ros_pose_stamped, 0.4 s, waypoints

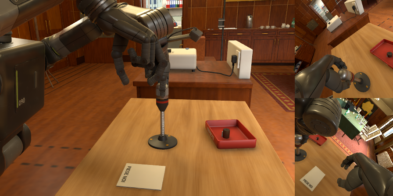R 460 -242 1073, 1 0 -100, 100 0 1, 36, tips 15 21 124, 24 72 125, 6 72 125, -10 41 66, -22 39 59. L 520 -1 976, 0 0 -100, -6 -100 0, 34, tips 16 -22 124, 24 -70 125, 7 -71 126, -10 -40 66, -22 -39 59. Base. Camera 485 -734 1187, -2 95 -30, 100 1 -3
right_pose: {position: {x: 0.4598, y: -0.2419, z: 1.0725}, orientation: {x: 0.706, y: 0.708, z: 0.003, w: 0.001}}
right_gripper: {position: 0.0358}
right_thumb: {thumb_x: 0.0152, thumb_y: 0.0213, thumb_z: 0.1241}
right_index: {index_x: 0.0240, index_y: 0.0718, index_z: 0.1255}
right_middle: {middle_x: 0.0060, middle_y: 0.0725, middle_z: 0.1248}
right_ring: {ring_x: -0.0098, ring_y: 0.0406, ring_z: 0.0663}
right_little: {little_x: -0.0217, little_y: 0.0394, little_z: 0.0595}
left_pose: {position: {x: 0.5204, y: -0.0011, z: 0.9764}, orientation: {x: -1.000, y: 0.031, z: -0.001, w: 0.000}}
left_gripper: {position: 0.0339}
left_thumb: {thumb_x: 0.0155, thumb_y: -0.0217, thumb_z: 0.1242}
left_index: {index_x: 0.0240, index_y: -0.0703, index_z: 0.1251}
left_middle: {middle_x: 0.0066, middle_y: -0.0709, middle_z: 0.1256}
left_ring: {ring_x: -0.0100, ring_y: -0.0402, ring_z: 0.0662}
left_little: {little_x: -0.0217, little_y: -0.0392, little_z: 0.0592}
base: {forward: 0.0000, left: 0.0000, turn_left: 0.000}

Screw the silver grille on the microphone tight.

right_pose: {position: {x: 0.4596, y: -0.2412, z: 1.0720}, orientation: {x: 0.706, y: 0.708, z: 0.003, w: 0.000}}
right_gripper: {position: 0.0361}
right_thumb: {thumb_x: 0.0153, thumb_y: 0.0213, thumb_z: 0.1241}
right_ring: {ring_x: -0.0099, ring_y: 0.0407, ring_z: 0.0660}
right_little: {little_x: -0.0208, little_y: 0.0396, little_z: 0.0594}
left_pose: {position: {x: 0.5197, y: -0.0004, z: 0.9755}, orientation: {x: -0.993, y: 0.119, z: -0.001, w: 0.001}}
left_gripper: {position: 0.0060}
left_thumb: {thumb_x: 0.0170, thumb_y: -0.0446, thumb_z: 0.1177}
left_index: {index_x: 0.0226, index_y: -0.0594, index_z: 0.1222}
left_middle: {middle_x: 0.0056, middle_y: -0.0587, middle_z: 0.1212}
left_ring: {ring_x: -0.0100, ring_y: -0.0402, ring_z: 0.0637}
left_little: {little_x: -0.0207, little_y: -0.0392, little_z: 0.0572}
base: {forward: -0.0001, left: 0.0001, turn_left: 0.000}
